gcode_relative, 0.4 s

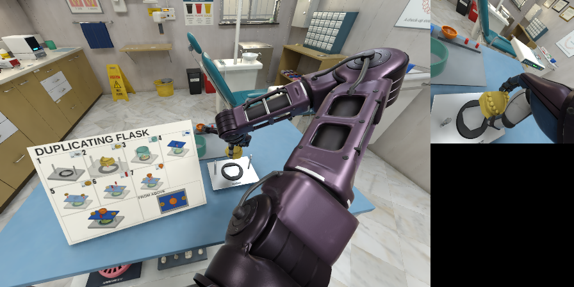R 256 -461 132, 0 -1 -100, 4 -100 1, 55, tips 13 6 105, 20 72 106, 5 76 105, -9 36 47, -18 35 43. Base. Head -57 41. Camera 95 -73 529, 41 -63 -66, -84 -54 0

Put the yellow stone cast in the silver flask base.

G91 G1 X-3.7 Y2.2 Z-54.7 A0.2 B0.2 C-2.4 S40.5
